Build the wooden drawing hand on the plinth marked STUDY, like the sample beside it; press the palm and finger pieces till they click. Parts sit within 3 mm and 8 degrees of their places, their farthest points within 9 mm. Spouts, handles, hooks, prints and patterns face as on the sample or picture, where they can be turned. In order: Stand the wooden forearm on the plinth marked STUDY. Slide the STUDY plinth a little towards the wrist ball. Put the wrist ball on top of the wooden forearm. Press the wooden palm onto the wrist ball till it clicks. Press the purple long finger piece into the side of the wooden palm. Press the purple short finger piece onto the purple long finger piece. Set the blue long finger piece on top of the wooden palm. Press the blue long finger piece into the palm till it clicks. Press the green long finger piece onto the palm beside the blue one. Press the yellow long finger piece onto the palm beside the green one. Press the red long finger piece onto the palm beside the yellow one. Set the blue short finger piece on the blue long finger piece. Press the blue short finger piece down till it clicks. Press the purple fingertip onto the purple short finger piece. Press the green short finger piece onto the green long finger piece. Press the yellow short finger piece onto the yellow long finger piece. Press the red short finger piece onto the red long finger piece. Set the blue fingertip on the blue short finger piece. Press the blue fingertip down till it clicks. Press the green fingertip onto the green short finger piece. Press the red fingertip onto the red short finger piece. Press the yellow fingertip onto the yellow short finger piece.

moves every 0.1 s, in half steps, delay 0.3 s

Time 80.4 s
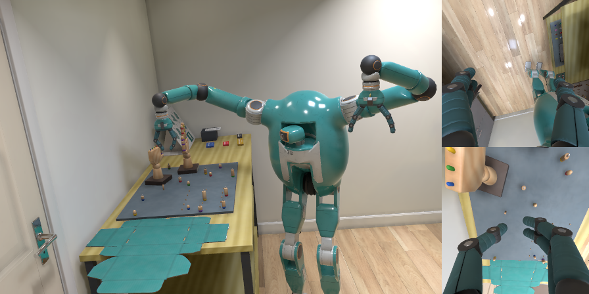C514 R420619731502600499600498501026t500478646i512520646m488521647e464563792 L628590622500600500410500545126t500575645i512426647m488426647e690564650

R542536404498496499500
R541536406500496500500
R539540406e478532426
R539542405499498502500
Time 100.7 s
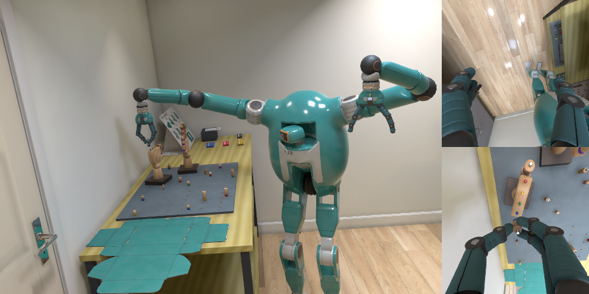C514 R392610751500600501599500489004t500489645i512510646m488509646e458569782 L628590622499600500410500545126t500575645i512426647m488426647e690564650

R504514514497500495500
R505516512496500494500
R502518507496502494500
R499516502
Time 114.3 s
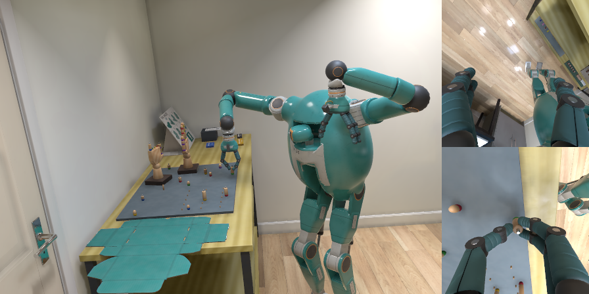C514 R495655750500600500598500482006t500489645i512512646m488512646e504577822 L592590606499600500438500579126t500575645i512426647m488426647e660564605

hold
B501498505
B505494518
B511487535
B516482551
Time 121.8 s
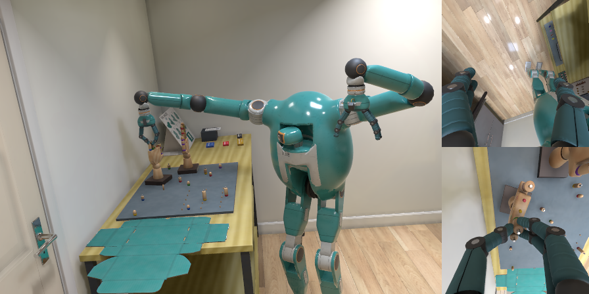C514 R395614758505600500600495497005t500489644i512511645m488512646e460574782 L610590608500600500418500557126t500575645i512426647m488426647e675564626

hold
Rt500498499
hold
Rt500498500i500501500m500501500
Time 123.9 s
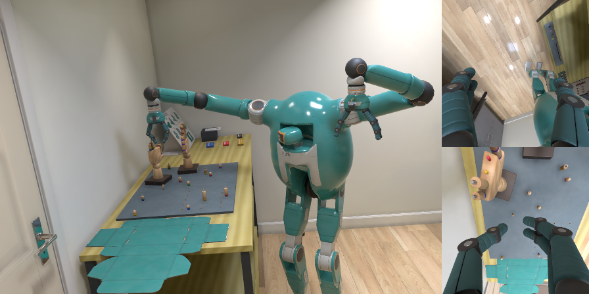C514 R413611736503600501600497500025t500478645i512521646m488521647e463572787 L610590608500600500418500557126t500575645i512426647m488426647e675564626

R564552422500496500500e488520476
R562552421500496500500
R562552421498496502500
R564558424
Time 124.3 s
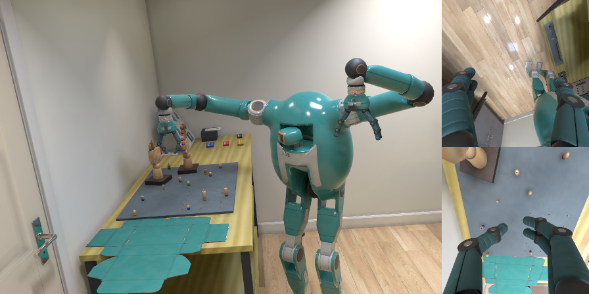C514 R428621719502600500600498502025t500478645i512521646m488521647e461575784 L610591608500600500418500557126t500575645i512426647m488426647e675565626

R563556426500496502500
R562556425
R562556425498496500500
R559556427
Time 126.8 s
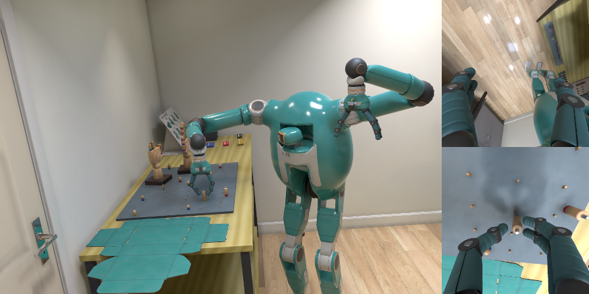C514 R461659680500600500600500508020t500481645i512518646m488518647e456600755 L610590608499600500418500557126t500575645i512426647m488426647e675564626

Rt500504500i500495500m500495500
Rt500504500i500496500m500496500
Rt500501499i500499499m500498499
Rt500504498i500497498m500496498
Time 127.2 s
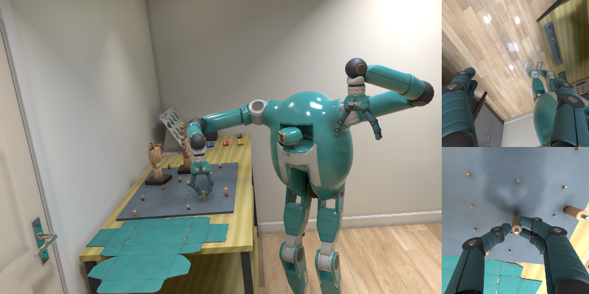C514 R461659680500600500600500508011t500485645i512513647m488513647e456600755 L610590608499600500418500557126t500575645i512426647m488426647e675564626

Rt500507496i500495497m500494497
Rt500508497i500495498m500495498
hold
Ri500495499
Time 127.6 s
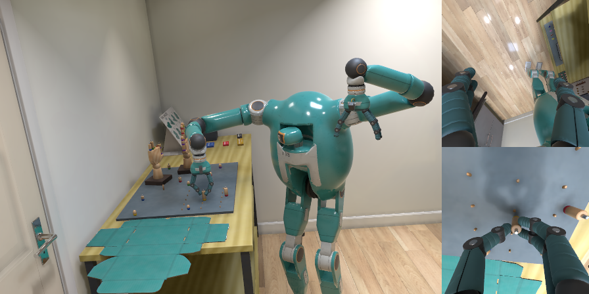C514 R461659680500600500600500508008t500486645i512512646m488511646e456600755 L610590608499600500418500557126t500575645i512426647m488426647e675564626

hold
Ri500494498
R500496502t500506498
R494476509e496480510
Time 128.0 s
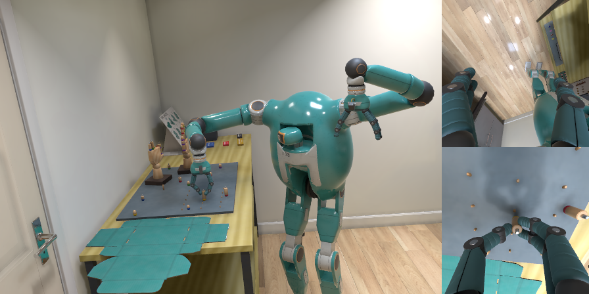C514 R461659680500600500600500508007t500487644i512512646m488511646e456600755 L610590608499600500418500557126t500575645i512426647m488426647e675564626

R487454518e497466520
R471440540500502500500
R455432561
R446436576
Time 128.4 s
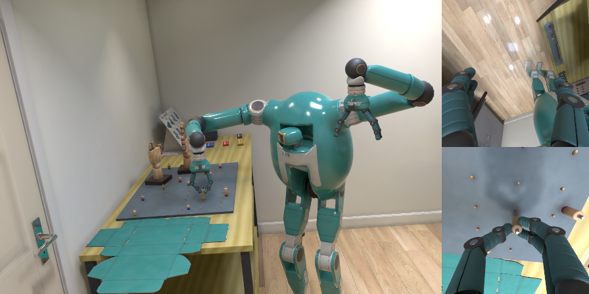C514 R459654682500600500600500508007t500487645i512512646m488511646e456596757 L610590608500600500418500557126t500575645i512426647m488426647e675564626

R444438578500502500500
R444440578500504500500
R444442578502504500500
R444444580502504500500
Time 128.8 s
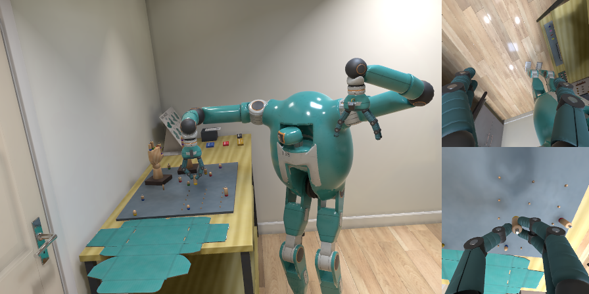C514 R449640697500600500600500506007t500487645i512512646m488511646e456586772 L610590608499600500418500557126t500575645i512426647m488426647e675564626

R441446581
R441446581500504500500
R441448583
R441450583502504500500
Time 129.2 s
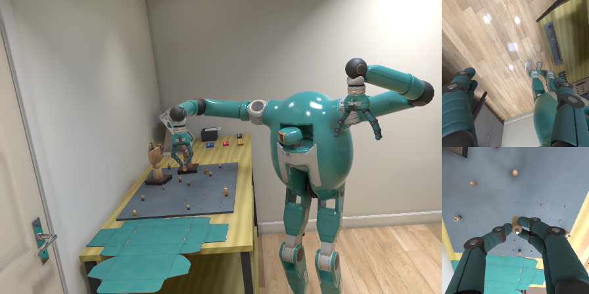C514 R436628713500600500600500504007t500487645i512512646m488511646e461576785 L610590608499600500418500557126t500575645i512426647m488426647e675564626

R441452583502504500500
R441454583500504500500
R441454583500504500500
R441458585502504500500
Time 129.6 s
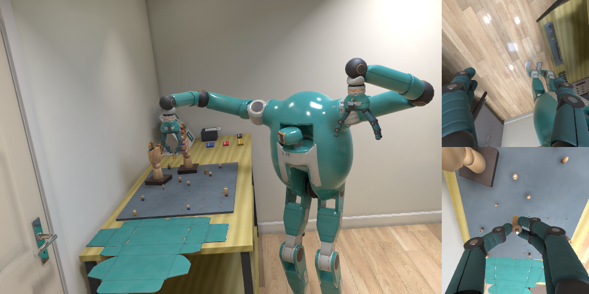C514 R424617731500600500600500501007t500487645i512512646m488510646e466568793 L610590608499600500418500557126t500575645i512426647m488426647e675564626

R439462585
R439470585502502500500
R442480579
R457498560502502500500
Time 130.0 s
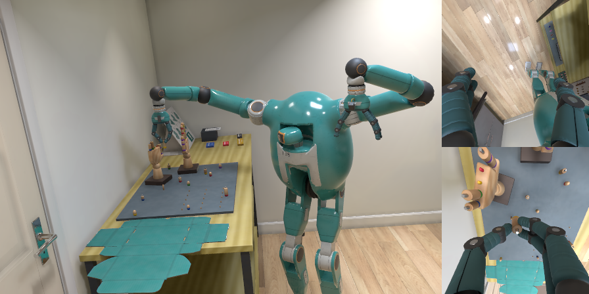C514 R410608750500600499600500498007t500487645i512512646m488511646e468566795 L610590608499600500418500557126t500575645i512426647m488426647e675564626

R473512538
R487514518
hold
hold
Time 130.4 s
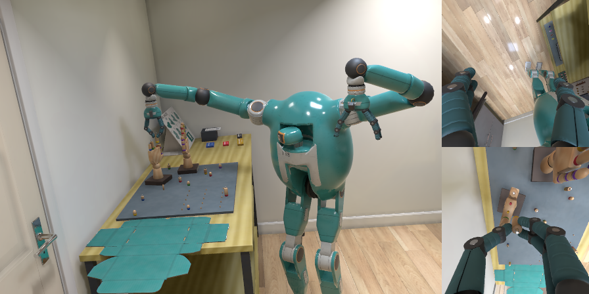C514 R401607763501600500600499497007t500487645i512512646m488511646e466568793 L610590608499600500418500557126t500575645i512426647m488426647e675564626

hold
R490504500
R480508499498500498500
R484514497499500496500
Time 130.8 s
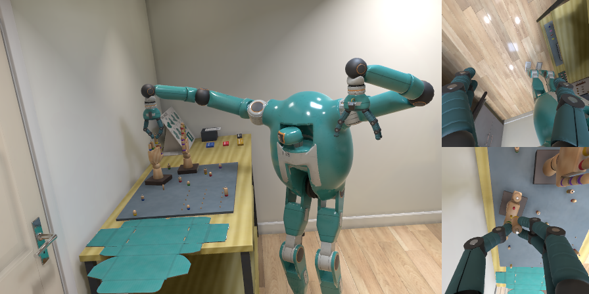C514 R400608763500600500600500497007t500487645i512512646m488511646e466568794 L610590608499600500418500557126t500575645i512426647m488426647e675564626

R490518498499500494500
R496516501
R500512500
R502510500
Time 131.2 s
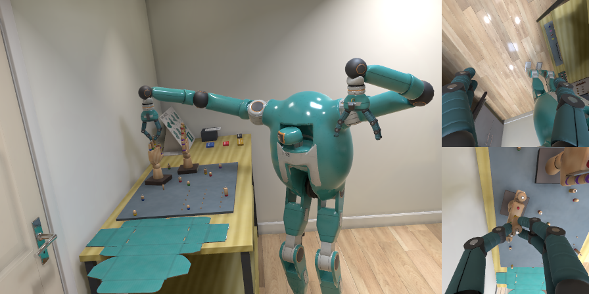C514 R397610763503600499600497497007t500487645i512512646m488511646e463571789 L610590608500600500418500557126t500575645i512426647m488426647e675564626

R500508500
hold
R500502500
hold
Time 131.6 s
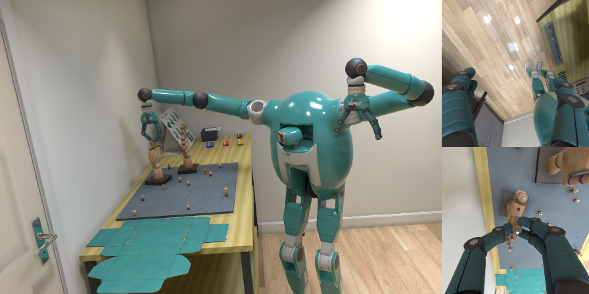C514 R397613763504600499600496497007t500487645i512512646m488510646e463572789 L610590608499600500418500557126t500575645i512426647m488426647e675564626

R500500500
Rt500509496i500491496m500494498
R500504500t500518491i500484492m500487494
R498506500t500527484i500477488m500480490
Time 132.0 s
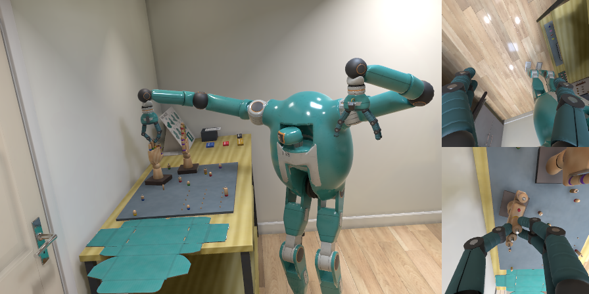C514 R397613763503600499600496497007t500487645i512512646m488510646e464572790 L610590608499600500418500557126t500575645i512426647m488426647e675564626

R498508500m500479490
R498512500
R498514500i500478489
R498518500
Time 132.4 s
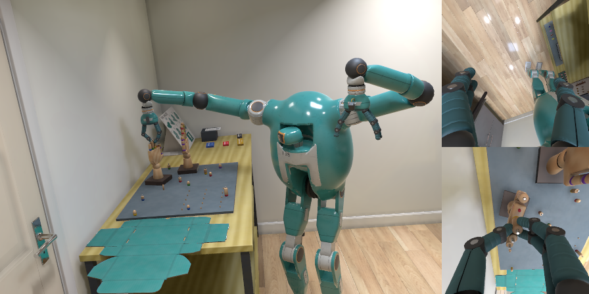C514 R397614763503600499600497497003t500489643i512511645m488510645e463572790 L610590608499600500418500557126t500575645i512426647m488426647e675564626

R496520499
R496520499
Ri500479490m500479489
hold
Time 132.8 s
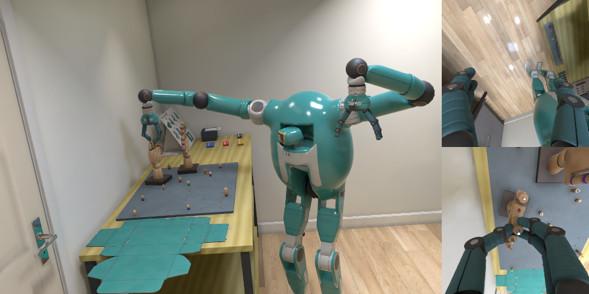C514 R397614763503600499600497497003t500490643i512511645m488510645e464572790 L610590608499600500418499557126t500575645i512426647m488426647e675564626

hold
R494524501
R492526501
R492528501500500498500
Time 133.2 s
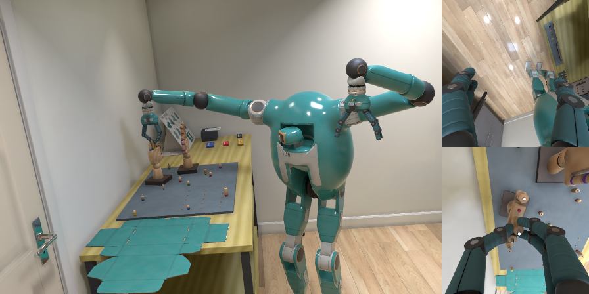C514 R397614763503600499600497497003t500490643i512511645m488510645e464572790 L610591608499600500418499557126t500575645i512426647m488426647e675564626

R490530500
hold
hold
hold
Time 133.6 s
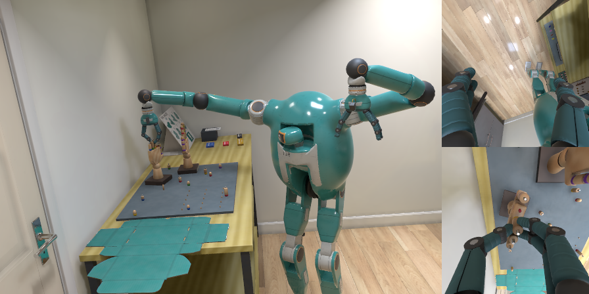C514 R397614763504600498600496497003t500490643i512511645m488510645e463573789 L611591608499600500418499557126t500575645i512426647m488426647e675564626

R496514499
R500502498t500519490i500484493m500484493
R500498498t500507497i500494498m500494498
Rt500499500i500501500m500501500
Rt500498500i500502500m500502500
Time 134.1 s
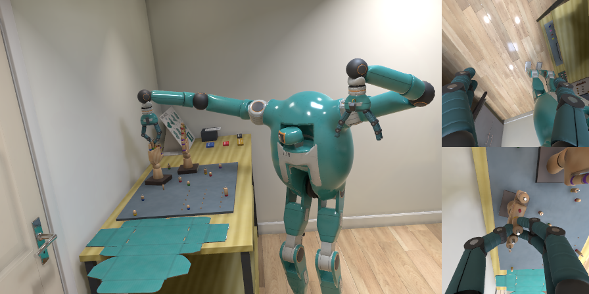C514 R397614763504600499600496497003t500490643i512511645m488510645e463573789 L610591608500600500418500557126t500575645i512426647m488426647e675564626

Rt500497500i500503500m500503500
Rt500497500i500504500m500504500
hold
hold
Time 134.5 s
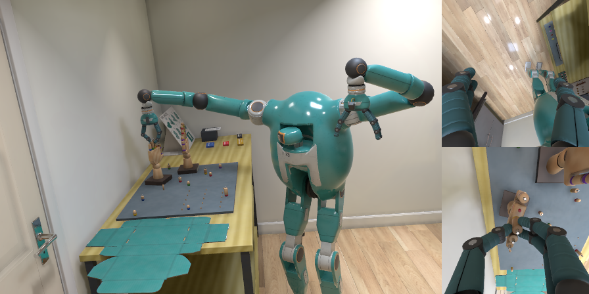C514 R397614763504600499600496497009t500486644i512513646m488512645e463572789 L610590608499600500418500557126t500575645i512426647m488426647e675564626

Rt500500499
Rt500498500i500502500m500503500
Rt500497502i500503501m500504501
Rt500496502m500504501
Ri500502501
Rt500498500
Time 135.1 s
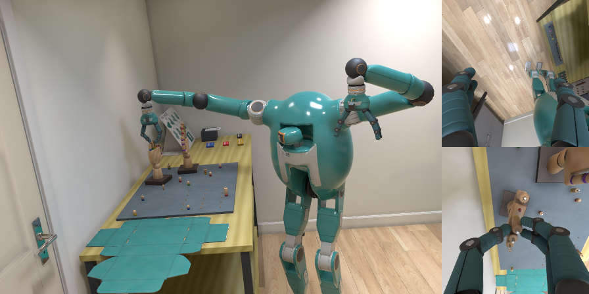C514 R397614763504600499600496497017t500483644i512517646m488517646e463572789 L610590608499600500418500557126t500575645i512426647m488426647e675564626

Rt500498500i500501500
R500498500t500498500i500502500m500502500
R502478498
R510460491
R529458473
R551468454500498500500
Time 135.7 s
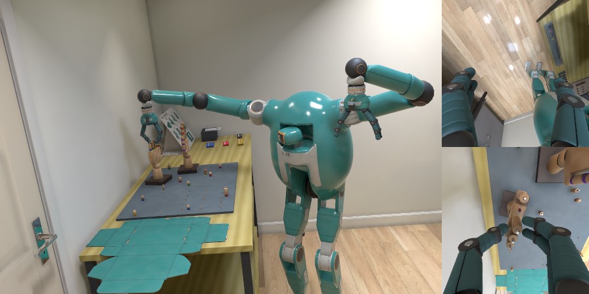C514 R397613763504600499600496497024t500479645i512520646m488520646e463572789 L610590608499600500418500557126t500575645i512426647m488426647e675564626

R567490440500498502500
R576510434500498502500
R579524432500498500500
R577532432498496498500
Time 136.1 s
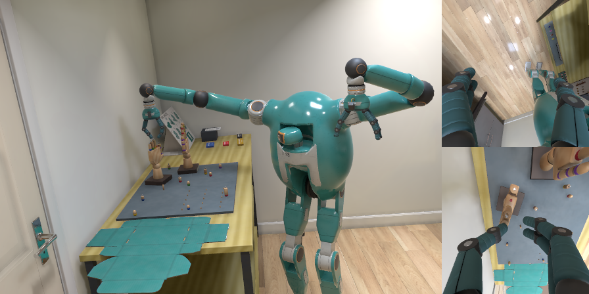C514 R405605756503600499600497498025t500479645i512521647m488521646e466568793 L610590608500600500418500557126t500575645i512426647m488426647e675564626

R577538432
R574540434498498500500
R574540436500496502500
R574540436
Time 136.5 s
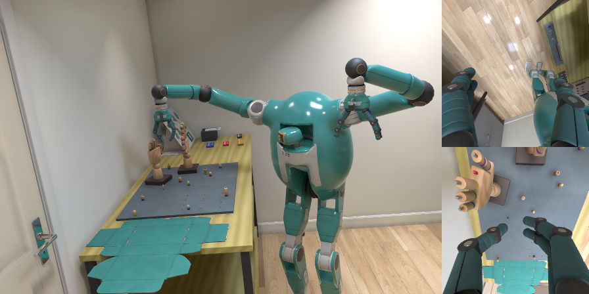C514 R421610742503600500600497500025t500479645i512521647m488521646e470563797 L610590608500600500418500557126t500575645i512426647m488426647e675564626

R572542435498496500500
R570544435e481520479
R572546437498496500500e477526470
R572544435e474534465
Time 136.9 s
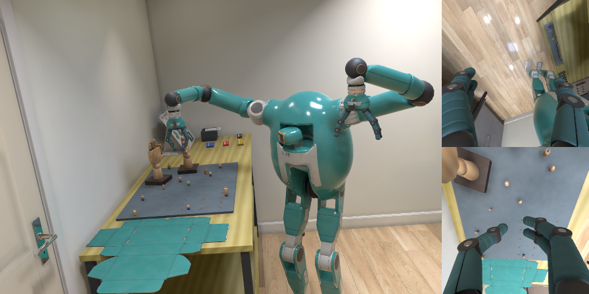C514 R438619728501600500600499502025t500479645i512521647m488521646e468566796 L610590608500600500418500557126t500575645i512426647m488426647e675564626

R572548437500498500500
R570550437500496500500
R570546437
R569548439500498500500
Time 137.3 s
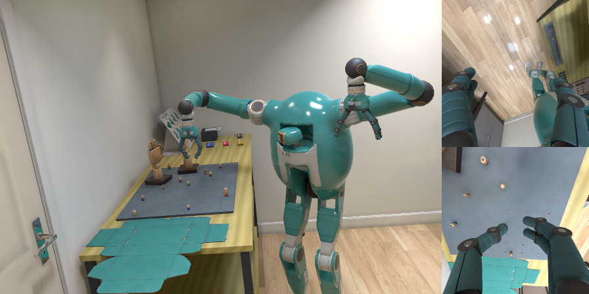C514 R453628715501600500600499504025t500479645i512521647m488521646e462573788 L610590608500600500418500557126t500575645i512426647m488426647e675564626

R571550439500498502500
R569550439498498502500
R567548440498498500500
R562544446e494542428
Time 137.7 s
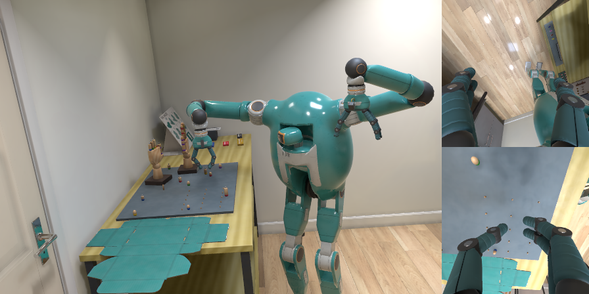C514 R468639701500600500600500506025t500479645i512521647m488521646e457585774 L610590608500600500418500557126t500575645i512426647m488426647e675564626

R548536457500498500500
R533526471
R517512487
R505504497
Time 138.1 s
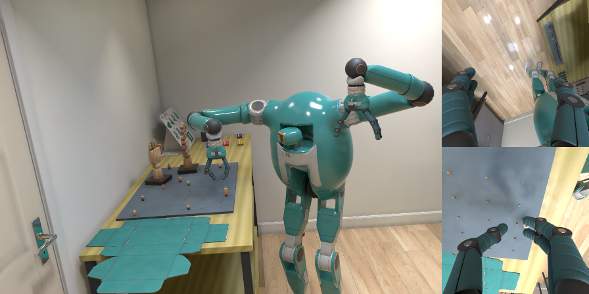C514 R482649689500600500600500508025t500479645i512521647m488521646e455594758 L610590608500600500418500557126t500575645i512426647m488426647e675565626

hold
hold
R500514502
R500528502
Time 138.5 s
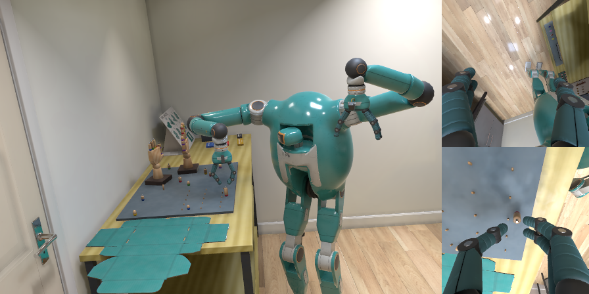C514 R485651687500600500600500508025t500479645i512521647m488521646e456596756 L610590608499600500418500557126t500575645i512426647m488426647e675564626

R500536502
R500532500
R500526500
R500518500
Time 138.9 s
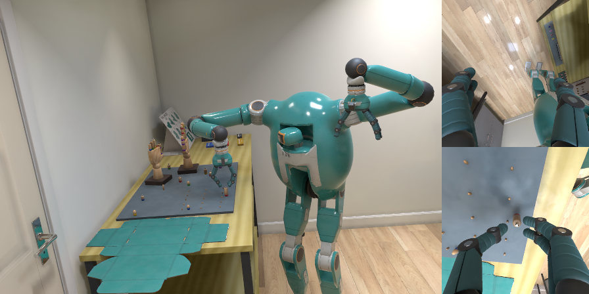C514 R485656687500600500600500508025t500479645i512521647m488521646e456598756 L610590608499600500418500557126t500575645i512426647m488426647e675564626

R500510500
hold
hold
Rt500503500i500496500m500496500
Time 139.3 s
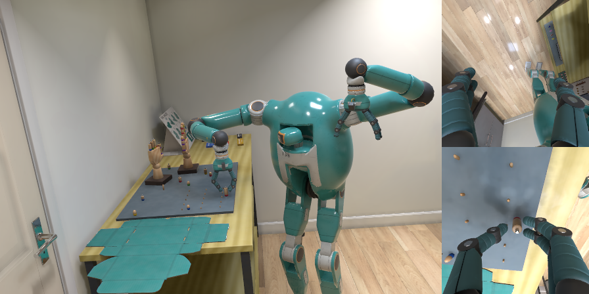C514 R485660687500600500600500508025t500479645i512521647m488521646e456601756 L610590608499600500418500557126t500575645i512426647m488426647e675564626

Rt500504500i500495500
Ri500495500m500496500
Rt500504500i500495500m500496500
Rt500504500i500495500m500496500
Rt500504500i500495500m500496500
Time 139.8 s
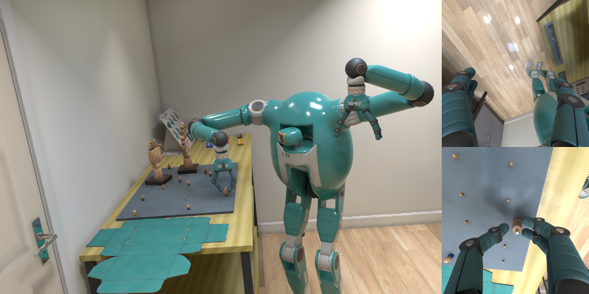C514 R485660687500600500600500508018t500482645i512517647m488517646e456601756 L610590608499600500418500557126t500575645i512426647m488426647e675564626

Rt500504500i500496500m500496500
Rt500499500i500499500m500500501
Rt500502499i500498499m500498499
Rt500506498i500495498m500496498
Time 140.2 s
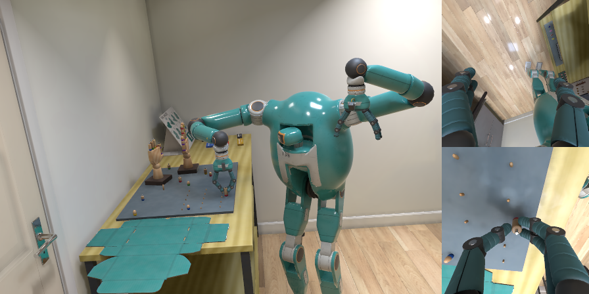C514 R485660687500600500600500508010t500486645i512512647m488513647e456601756 L610590608499600500418500557126t500575645i512426647m488426647e675564626

Rt500508497i500494497m500494497
Rm500495498
Rt500507497i500494498m500494498
hold
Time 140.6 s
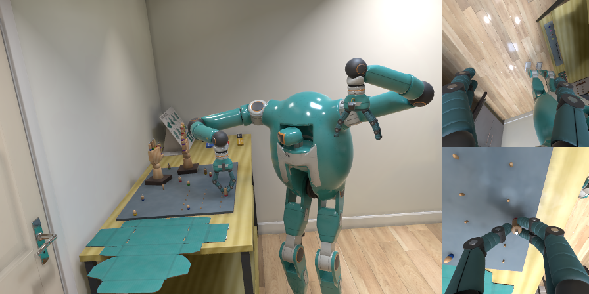C514 R485660687500600500600500508007t500487645i512510646m488512646e456601756 L610590608499600500418500557126t500575645i512426647m488426647e675564626

hold
R493478507i500495498
R483454517
R463438538
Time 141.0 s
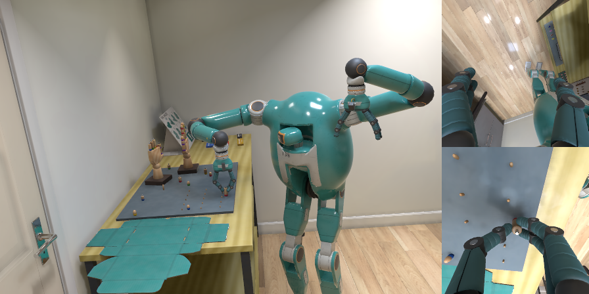C514 R485660687500600500600500508006t500487644i512510646m488512646e456601756 L610590608499600500418500557126t500575645i512426647m488426647e675564626

R444438557500502500500
R434440568
R431442569500502500500
R429444571502504500500
